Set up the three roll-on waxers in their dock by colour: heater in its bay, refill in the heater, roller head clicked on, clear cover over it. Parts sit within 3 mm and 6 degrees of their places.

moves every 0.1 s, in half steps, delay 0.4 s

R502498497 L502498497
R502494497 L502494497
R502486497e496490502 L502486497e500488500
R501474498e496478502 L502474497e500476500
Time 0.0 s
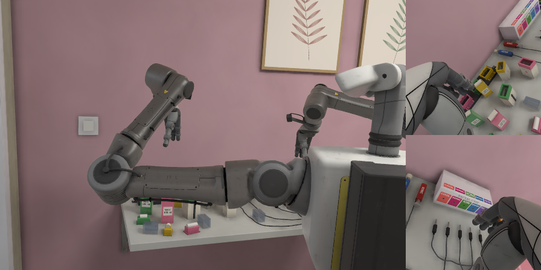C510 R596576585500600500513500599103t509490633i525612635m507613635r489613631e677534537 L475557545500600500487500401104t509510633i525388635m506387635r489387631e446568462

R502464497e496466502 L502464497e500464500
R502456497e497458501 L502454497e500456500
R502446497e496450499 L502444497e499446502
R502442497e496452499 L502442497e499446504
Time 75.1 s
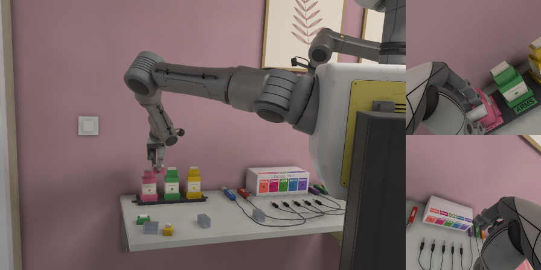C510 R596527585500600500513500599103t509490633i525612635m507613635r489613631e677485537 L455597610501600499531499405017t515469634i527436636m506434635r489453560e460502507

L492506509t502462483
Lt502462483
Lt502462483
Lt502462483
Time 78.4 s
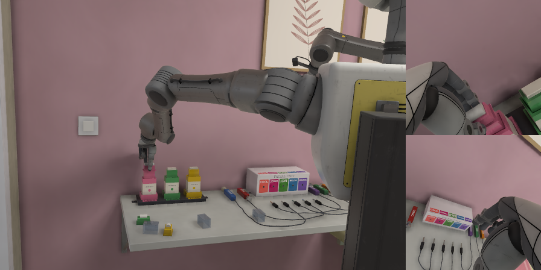C510 R597527584500600500513500599103t509490633i525612635m507613635r489613631e677486537 L445602625500600503534503406017t515470634i523436635m507436633r489453560e471512523

L503502492i499499500
L503494492i500499500m500499500
L503482492t500500499m500499500
L503466492t500503499i500496499m500496500
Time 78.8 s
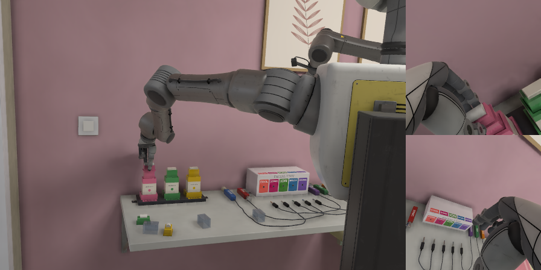C510 R596528585500600500513500599103t509490633i525612635m507613635r489613631e677485537 L445602625501600503534502406019t515471634i524436635m507436633r489453560e470511522

L506446492t499506500i500488499m500490501r500502505
L508440477500504500500t500501500i501493500m500494501
L513450451499506502500t500501500i502494500m500494501r500501506e474458463
L514472425499508502500t499503500i501495500m500493501r500501505e465458443
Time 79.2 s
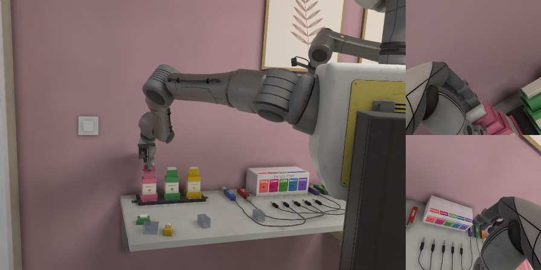C510 R596527585500600500513500599103t509490633i525612635m507613635r489613631e677485537 L445601625501600502534502406023t515473634i523434636m507434633r489453560e470510521

L516498403500510500500t499507500i501491500m500490501r500501505
L518518390498512499500
L520528386498514499500
L521532389497516498500r500500501
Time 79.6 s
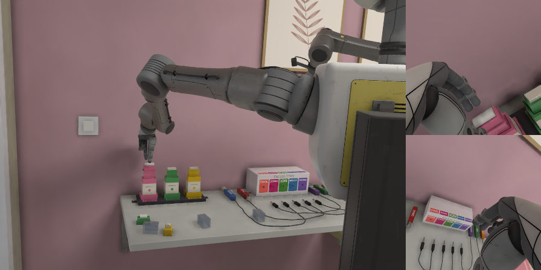C510 R596527585500600500513500599103t509490633i525612635m507613635r489613631e678485537 L446591621500600502531502405034t514476634i524425635m507425634r489455566e465502515

L521534389497516498500
L521534389497516498500
L521534389498516499500
L519532400499514497500
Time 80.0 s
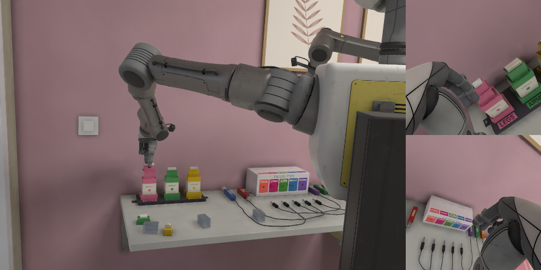C510 R596527584500600500513500599103t509490633i525612635m507613635r489613631e677485537 L449592601499600502524502403050t513482634i525416635m507416635r489456570e456497497

L514530418499512497500
L511526433497510498500
L510522442497508498500
L509522446498506499500
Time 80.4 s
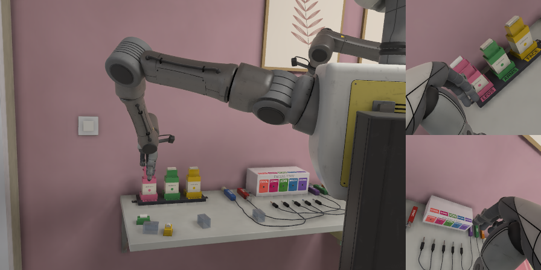C510 R596527585500600500513500599103t509490633i525612635m507613635r489613631e678485537 L453599579499600501513501401050t513483634i525416635m507416635r489456571e452495483

L508528445498506499500
L508532448498506499500
L505532448498506499500
L505536453
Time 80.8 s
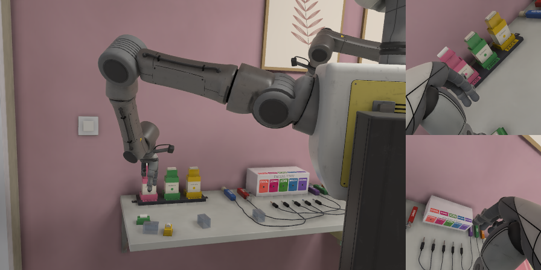C510 R596527585500600500513500599103t509490633i525612635m507613635r489613631e678485537 L456604565500600501505501400050t513483634i525416635m507416635r489456571e450494475

L504552455
L505562463501502498500
L505554477
L503534488500502500500
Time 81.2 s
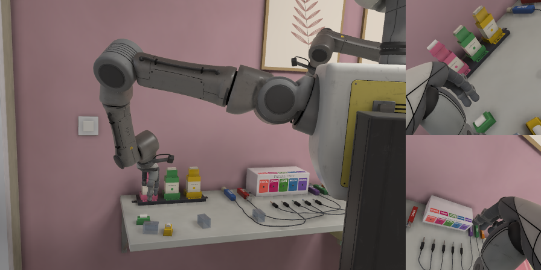C510 R596527585500600500513500599103t509490633i525612635m507613635r489613631e678485537 L458611555499600500501500400050t513483634i525416635m507416635r489456571e448498470

L503514495
hold
hold
hold
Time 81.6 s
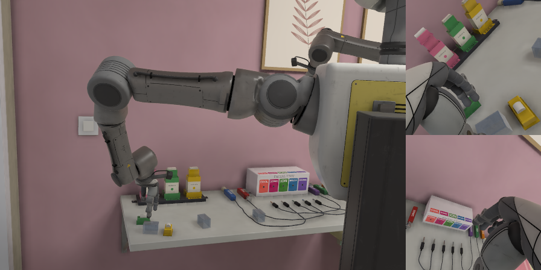C510 R596527585500600500513500599103t509490633i525612635m507613635r489613631e678486537 L459622548500600500500500400050t513483634i525416635m507416635r489456571e447509464

hold
hold
L497496498
L495496497
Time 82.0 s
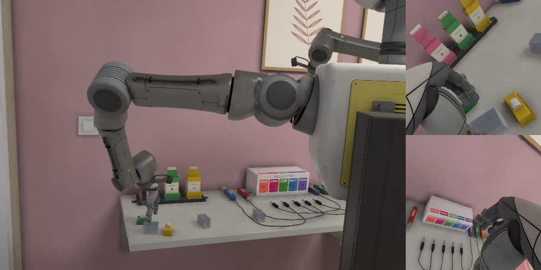C510 R596527585500600500513500599103t509490633i525612635m507613635r489613631e678486537 L459625548500600500499500400050t513483634i525416635m507416635r489456571e446511464

hold
hold
hold
L504512498
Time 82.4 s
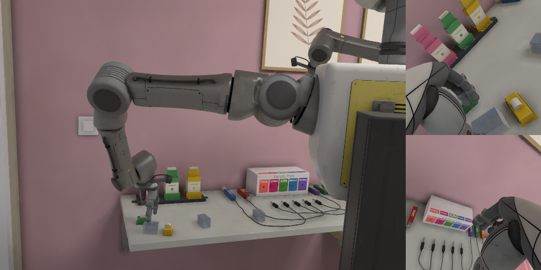C510 R596527585500600500513500599103t509490633i525612635m507613635r489613631e677485537 L459624548500600500499500400050t513483634i525416635m507416635r489456571e446511464

L504526498t500498500i500501500m500502500
L502536497t501495500i500504500m500505500
L502534497i500504500
L502528497t501496500i500504500m500505500
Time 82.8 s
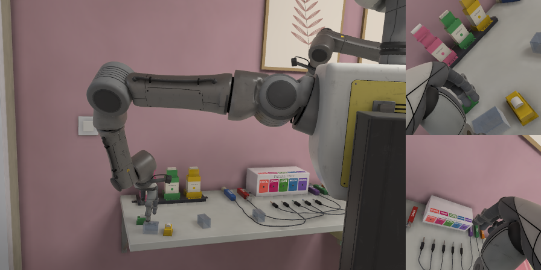C510 R596527585500600500513500599103t509490633i525612635m507613635r489613631e678485537 L458625548500600500499500400050t513483634i525416635m507416635r489456571e446512463

L502518497t500497500i500504500m500505500
Lt500497500i500504500m500505500
L502500497t500497500i500504500m500505500
Lt500497500i500504500m500505500
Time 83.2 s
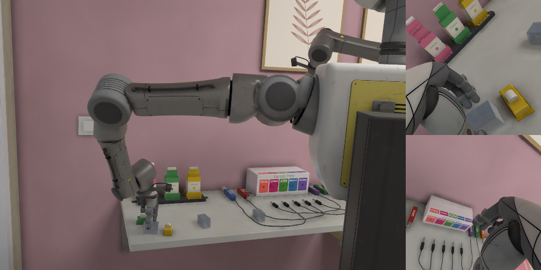C510 R596527585500600500513500599103t509490633i525612635m507613635r489613631e677485537 L459632548500600500499500400042t514478634i525420635m507420635r489456571e446518463

Lt500497500i500504500m500505500
Lt501497500i500504500m500505500
Lt500501500i500504500m499500500
Li500504500
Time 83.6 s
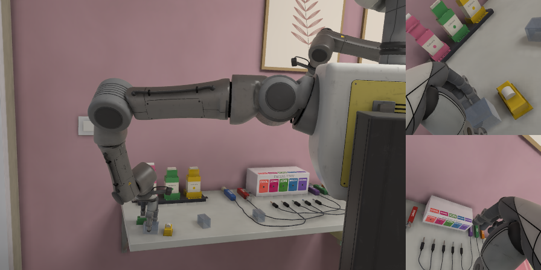C510 R596527585500600500513500599103t509490633i525612635m507613635r489613631e678485537 L459634548500600500499500400033t514475634i525425635m507427635r489456571e447521463

Lt500498500i500499500m500502499
Lt502482496i499505498m500509497r500500499
Lt503468490i498512496m500516494r500500497
Lt504461485i498518494m499520491
